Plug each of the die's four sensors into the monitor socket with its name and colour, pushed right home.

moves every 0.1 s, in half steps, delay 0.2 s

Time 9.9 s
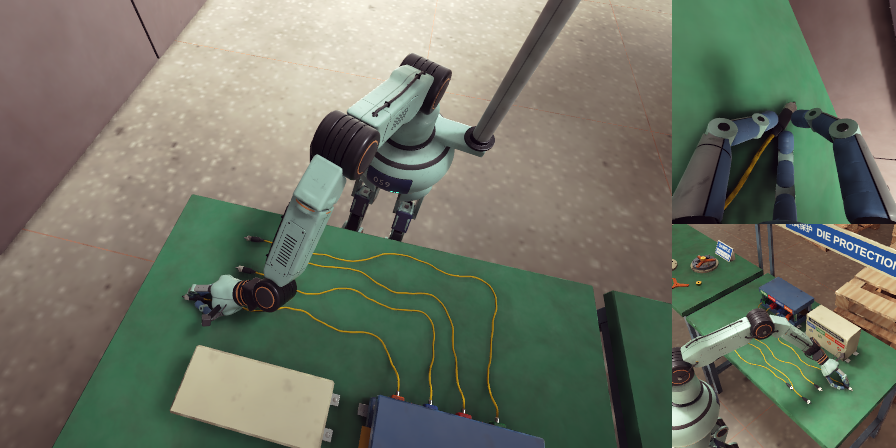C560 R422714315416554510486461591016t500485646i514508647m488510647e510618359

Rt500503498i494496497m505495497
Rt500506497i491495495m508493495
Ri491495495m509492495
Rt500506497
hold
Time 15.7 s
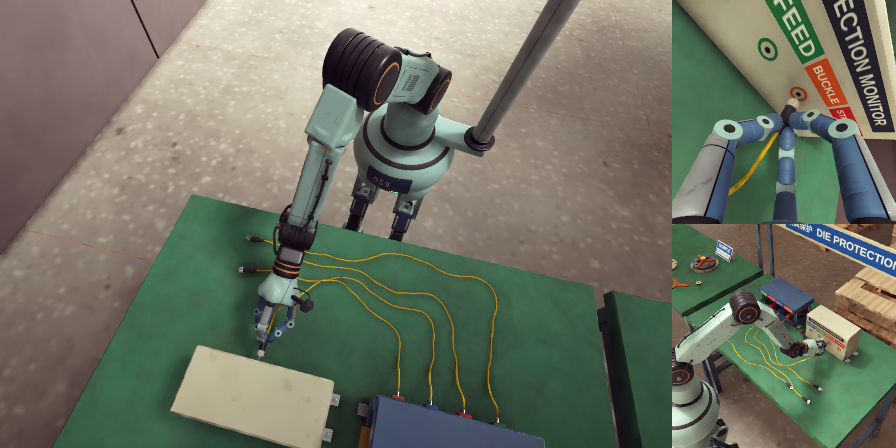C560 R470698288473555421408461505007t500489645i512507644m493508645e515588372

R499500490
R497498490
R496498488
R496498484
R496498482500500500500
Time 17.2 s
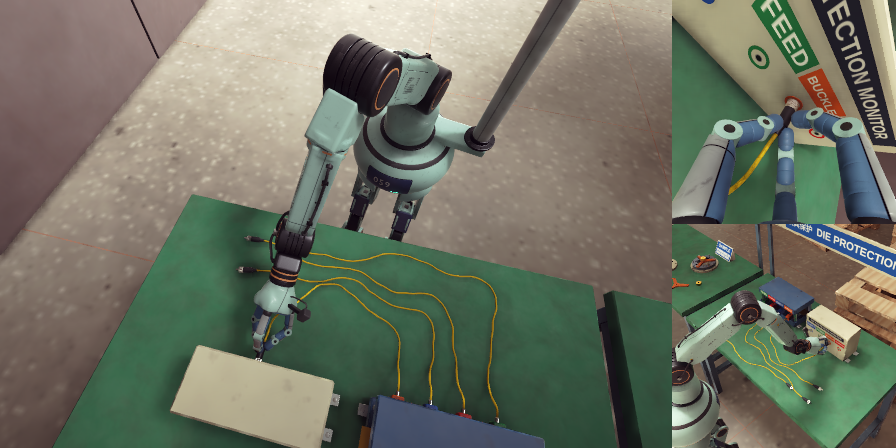C560 R468698284473557422408462504010t500490645i515509644m492507646e515589370

Ri502501500m505494497
R501498506498498500500t500501499i500500501m502498499
R504494518t500499500i499499500m499500500
R506486529500506500500t500497500i501500500m497501500
R507476537500514500500i498499499
R507472535500524500500t500494501i498499501m493503501
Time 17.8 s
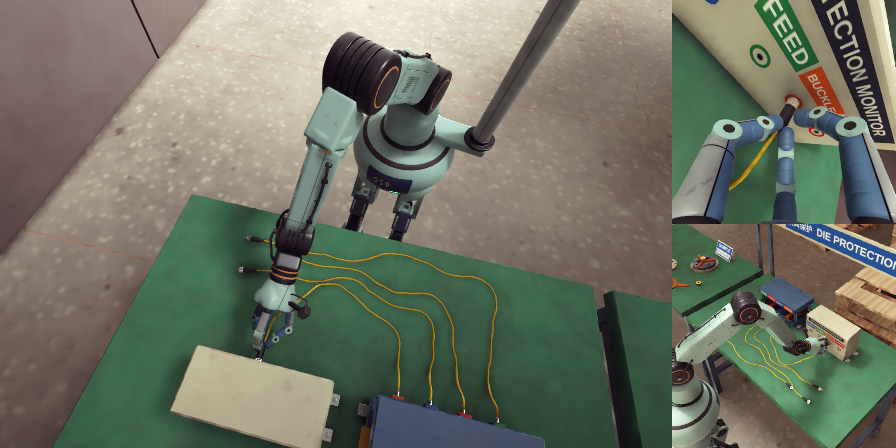C560 R469698285473556422408462504011t500490644i517510644m492507646e515588371

R504476532500530500500t500494502i497499502
R504482528500534500500i499500502
R502484528500536500500t500497501m497500500
R502488530500536500500i501500501
R500492530500534500500
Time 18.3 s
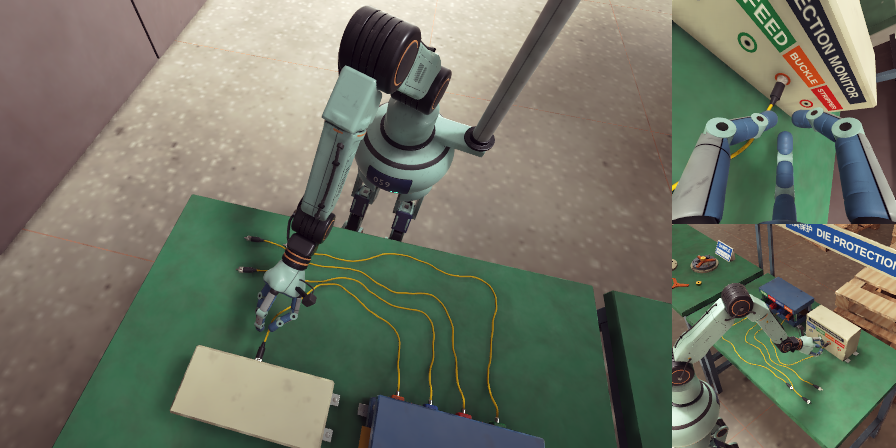C560 R469691295456556429411461525019t500483646i516509646m485510647e522580374

R498498531500536502500t500499500i501500501
R498502531500536502500
R499504535500536500500
R499506536500534500500
R499508536500536500500
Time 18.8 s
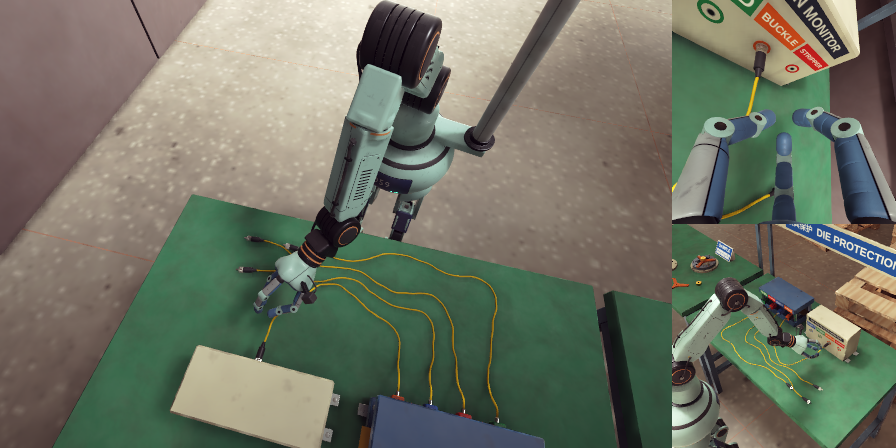C560 R469690304435555448424461552022t500481646i517509647m484509646e529577373

R497512537500536500500
R497516537500536500500
R498518541500536500500
R498520541500536500500
R498522541500536502500
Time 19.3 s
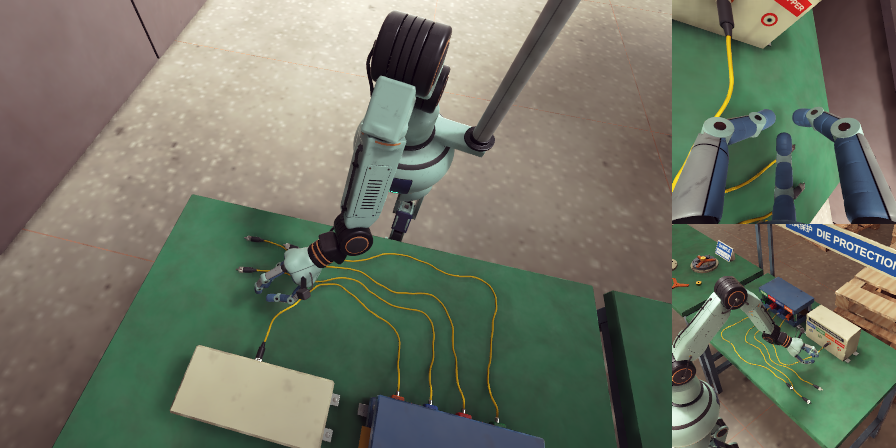C560 R468692314422555471445461574022t500481646i517509647m484509646e533579369

R496528541500534502500
R495530539500534500500
R495534533500532500500
R494536527500530500500
R493532519500526500500
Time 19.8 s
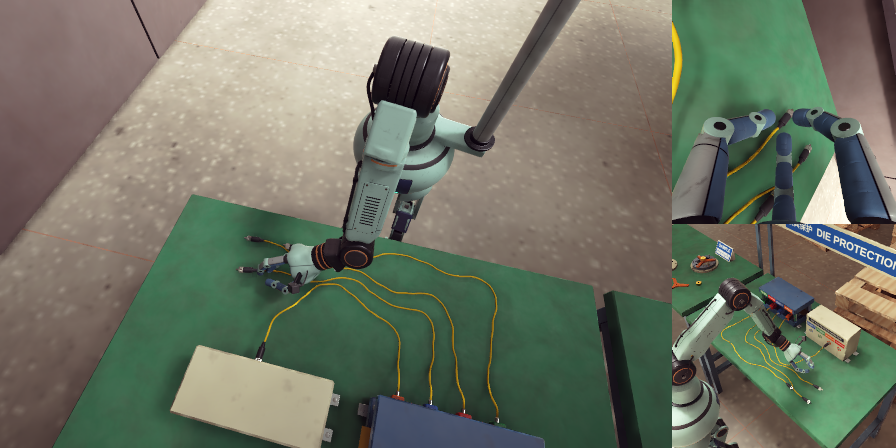C560 R467698326416555495469461587022t500481646i517509647m484509646e533585364

R491526511500518500500
R495518505500510500500
hold
hold
hold
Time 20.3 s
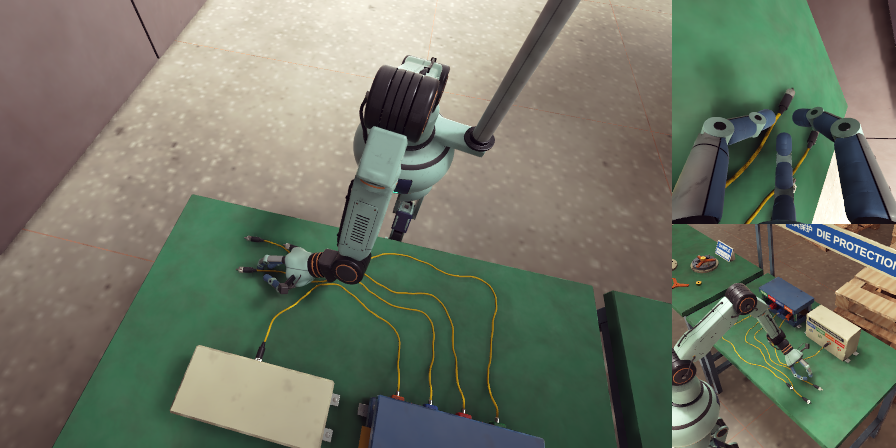C560 R465707332418555515490461592022t500481646i517509647m484509646e531593359

R483502506500496500500
R465506513500492500500
R462508515500488500500
R468512515500484500500
R471516512500482500500
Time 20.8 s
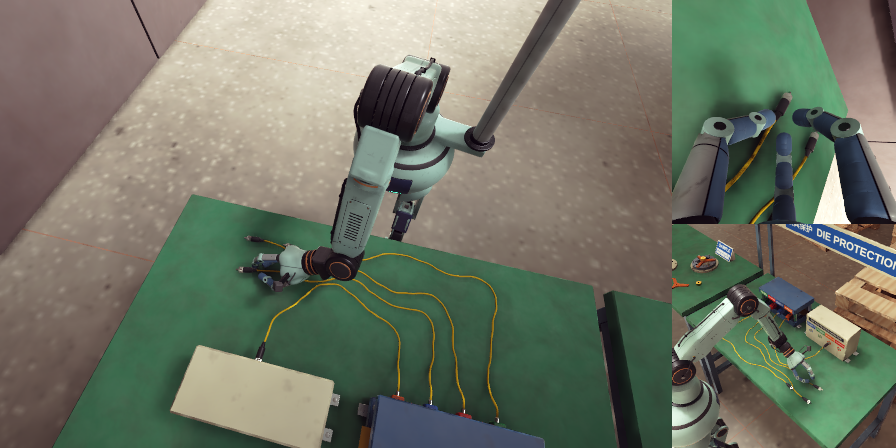C560 R460708333417555512487461591022t500481646i517509647m484509646e529594360

R475520510500482498500
R483520506
R492518503
R498514500
R500510500
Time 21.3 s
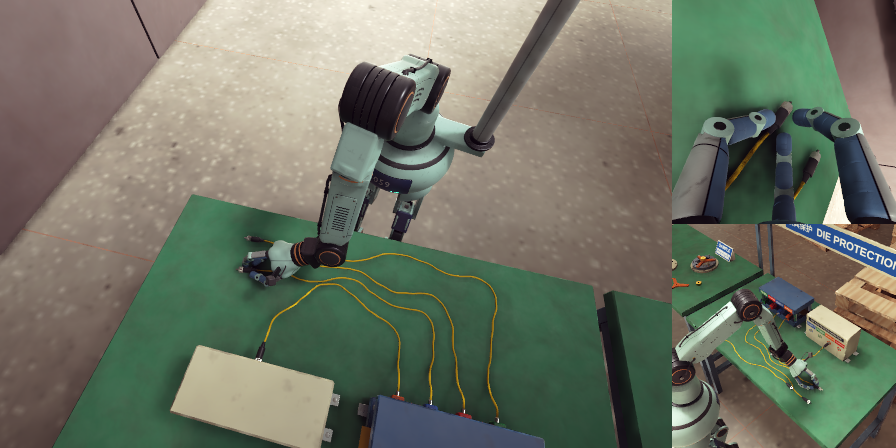C560 R454712336417555501476461589022t500481646i517509647m484509646e522595362

hold
Rt500499501m498499501
hold
Rm497499501
Rt500503501i495497500m502496501
R500504498t500504501
R502506498m503496501
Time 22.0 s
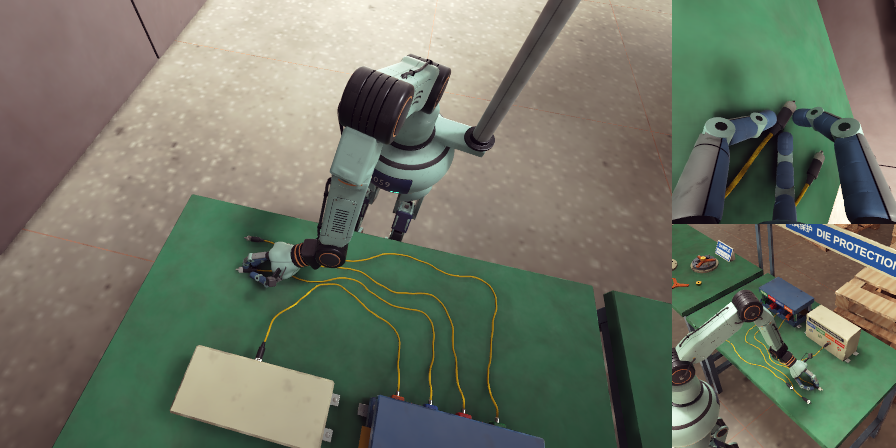C560 R454713336417555501476461589021t500482646i517509647m485510646e522597361

Rt500504500i495497500m503496500
Rt500503499i495497498m504496498
R500504500t500505498i492496496m506494496
Rt500505497i493496495m507494495
Rt500507497i492496496m509493495
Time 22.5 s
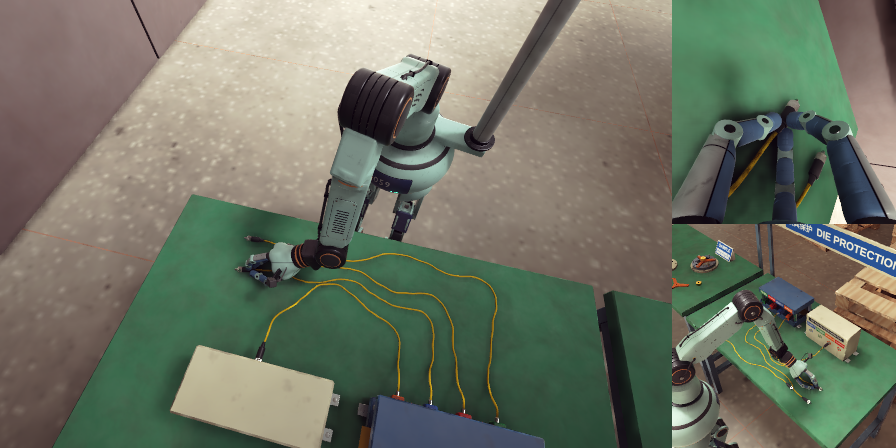C560 R454714335417555501476461589008t500488646i510506647m490508647e522597361

Rt500507497m509493495
hold
Ri492496496
Ri502501500
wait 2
Ri502502500m507492495
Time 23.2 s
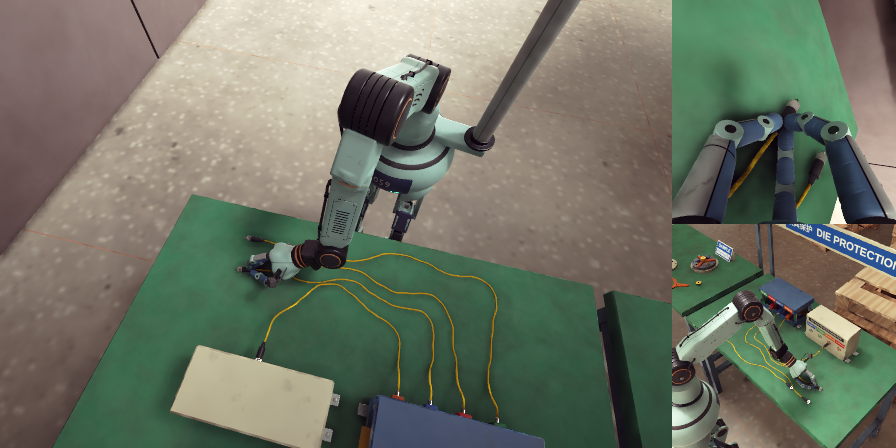C560 R454714335417555501476461589004t500489646i508504645m492507646e522597361

Ri502502500m506491495
Ri502502500
Ri502501500
hold
hold
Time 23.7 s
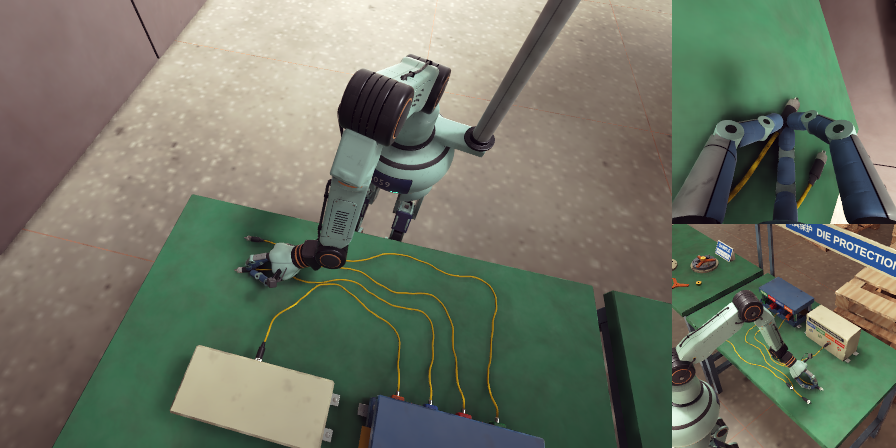C560 R454714335417555501476461589007t500490646i511507645m493508646e522597361

hold
R502490498
R503478495500498500500
R509466491500492500500
R518458485502486500500
R527456476502476500500
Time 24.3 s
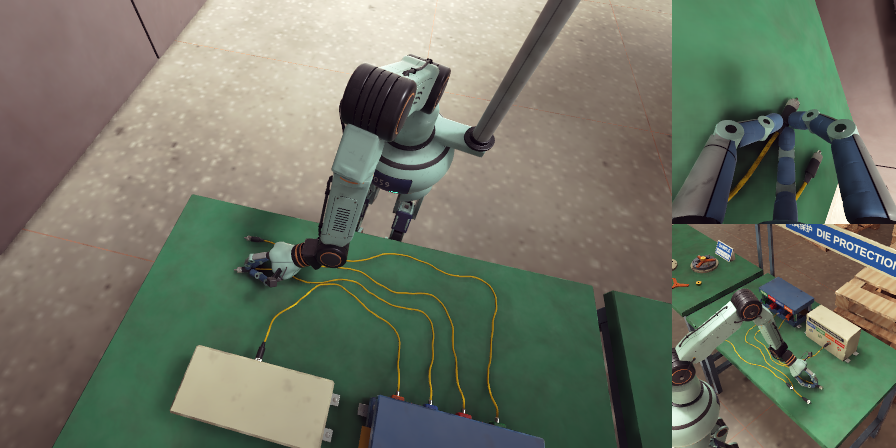C560 R455711335417555500474461589007t500490646i512507645m493508646e522595362

R536460469500468500500
R541466464500466500500
R543472464500466500500
R545478459500466500500
R547482459500466500500
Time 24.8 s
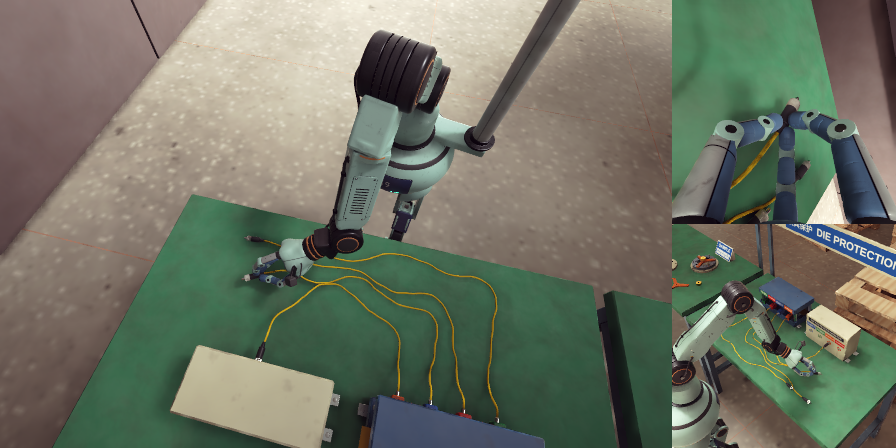C560 R462701327419556482455461580007t500490646i512507645m493508645e528585367

R548484457500466500500
R550488457500466500500
R550490455500466500500
R550492453500466500500
R552494450500464498500
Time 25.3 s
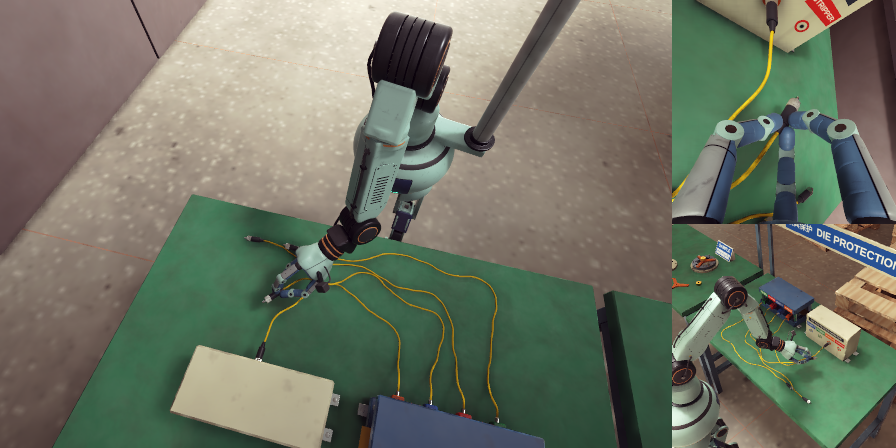C560 R476696315429555457432460562007t500490646i512507645m493508645e533579370

R551496448500464498500
R551500448500466500500
R551502446500464500500
R547504447500464500500
R541506446500466498500
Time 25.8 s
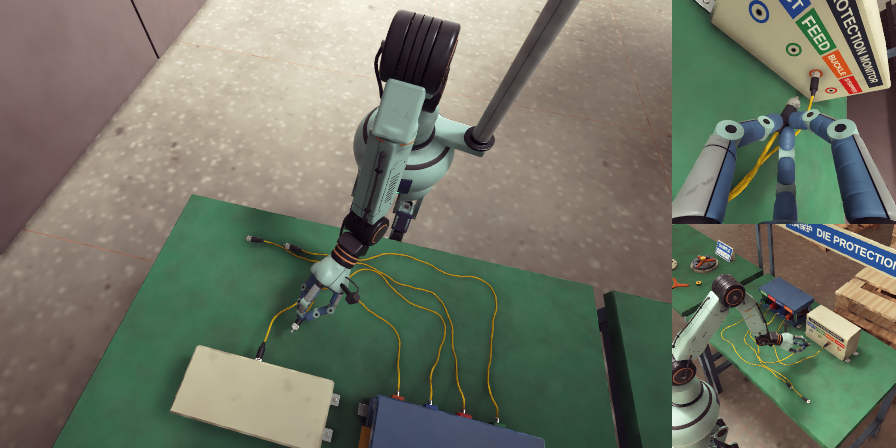C560 R491695301446556437416461537007t500490646i512507645m493508645e536578369

R531510447500468498500
R524510452502470500500
R513508462500476500500
R502508473500484500500
R498504486500492500500
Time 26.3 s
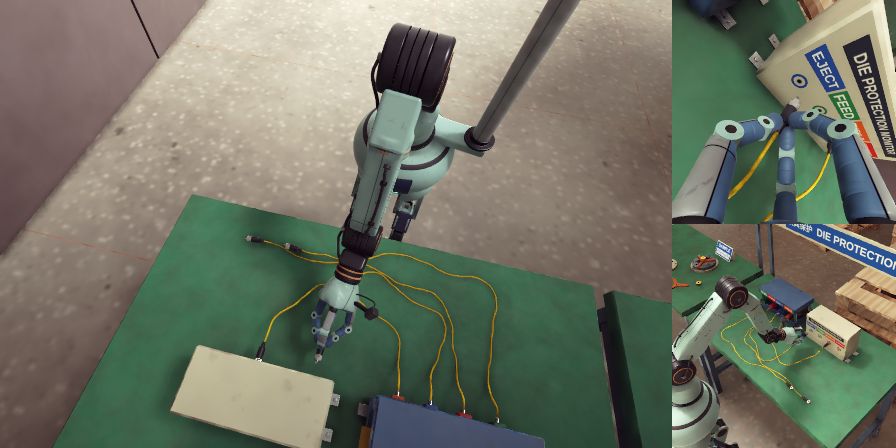C560 R502697285470557423408461507007t500490646i512507645m494508645e535581367

hold
hold
hold
R497500496500500498500
R495500491502502498500
R495500491
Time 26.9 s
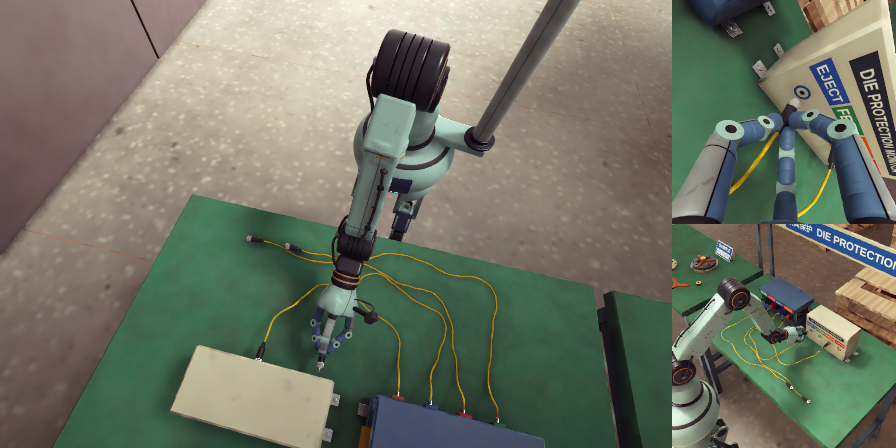C560 R503698282474557422408461502007t500490646i512507645m493508645e533583366

R495500491502502498500
R495500491
R496500488500502500500
R498500488
R498500488
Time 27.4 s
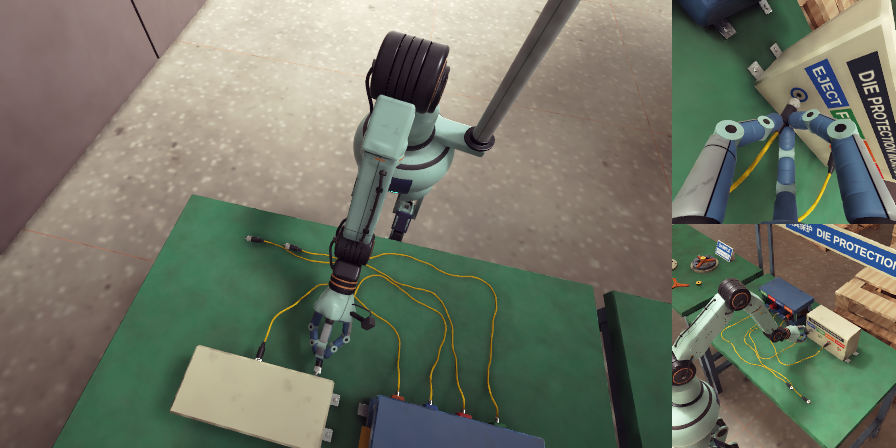C560 R501698280474558423407463503007t500490646i512507645m493508645e533584365

R496498488
R496498486
R496498482
R495498480
R495498478
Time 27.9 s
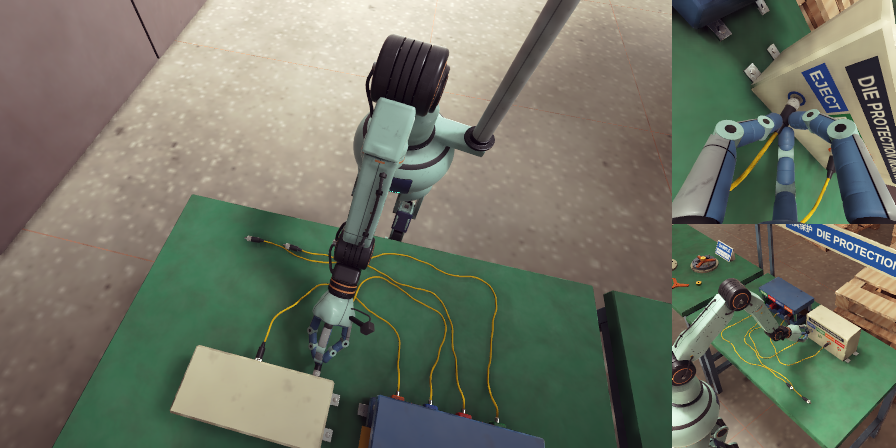C560 R501698278474558423407462503007t500489646i512507645m493507645e533585365

R493498477i502501500
R492498475
R493500477i502501500
R500502498500500500500t500504498i502501499
R500502498i502501499m505495497
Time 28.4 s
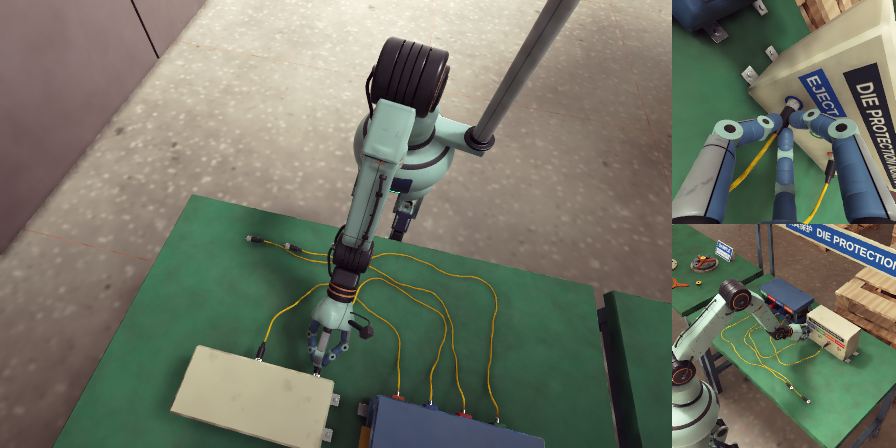C560 R500698276474559424407463503009t500489645i513508645m492507646e533585364

Ri502501499
R499500496498500500500i503502500
Ri504502501
hold
R500498500t500502499i501500500m503496498
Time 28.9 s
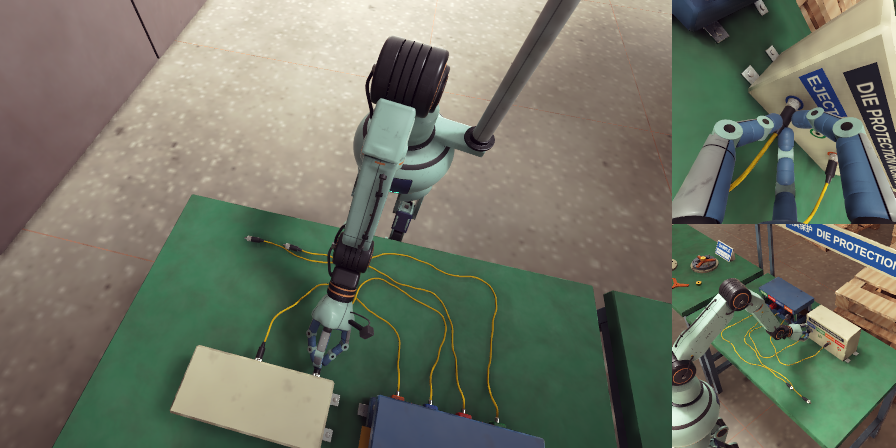C560 R500698276474559424407463503011t500489645i516509644m492507646e533585364

R501496510t500501500i499499500m501499500
R504490526498502502500t500499500i499500499m499501500
R504480540498510502500t500497500m497502500
R498472547500518500500t500494500i498499500m494503500
R493472549500528500500t500494501i498499501m493503501
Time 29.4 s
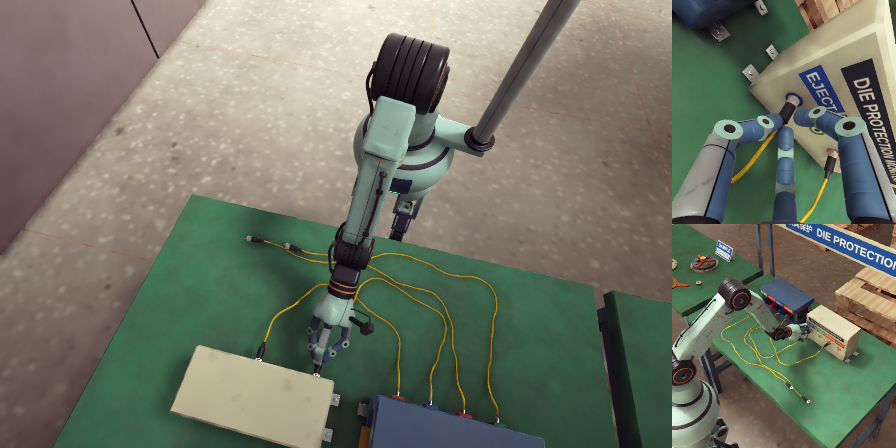C560 R501697278473558423408462504011t500489645i518510645m493507645e533583366

R487476552500534500500t500495501i498499502m494501501
R482482557500538500500t500497501i499500502
R478488558500536500500i500500501
R474492560500538502500
R473498564500538502500t500499500m499500500
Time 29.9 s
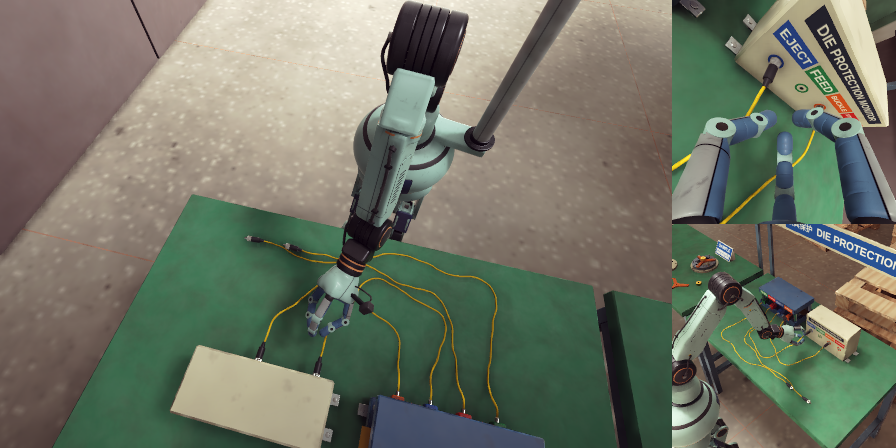C560 R497690293454558433412462528020t500482646i516509646m485509646e538575371

R471502569500538502500
R468504573500538500500
R466508575500538500500
R464512578500538502500
R465516580500538502500
